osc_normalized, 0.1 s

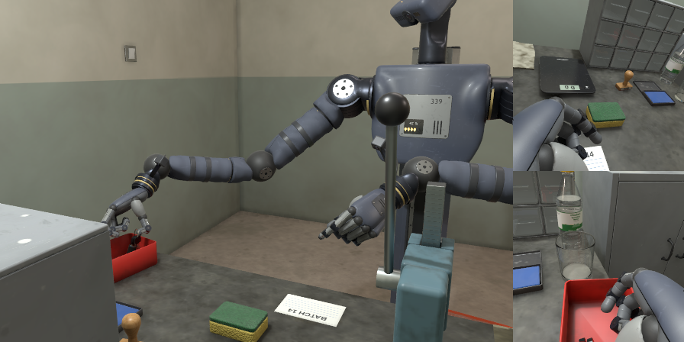R 605 -618 78, 39 42 -82, 82 -57 10, 26, tips 17 17 106, 17 73 107, 7 43 74, -10 40 66, -22 40 59. L 535 -136 153, 0 -78 -63, -100 0 0, 27, tips 16 -18 124, 15 -76 125, 6 -43 74, -10 -40 66, -21 -39 60. Camera 1345 93 473, -88 -43 -23, -44 90 -1

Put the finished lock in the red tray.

[-0.005, -0.007, 0.061, 0.000, 0.000, 0.000, 0.49, 0.000, 0.000, 0.000, 0.000, 0.000, 0.000, 0.000, 0.000, 0.000, 0.000, 0.000, 0.000, 0.000, 0.000, 0.000, 0.000, 0.000, 0.000, 0.000, 0.000, 0.000, 0.44, 0.000, 0.000, 0.000, 0.000, 0.000, 0.000, 0.000, 0.000, 0.000, 0.000, 0.000, 0.000, 0.000, 0.000, 0.000]
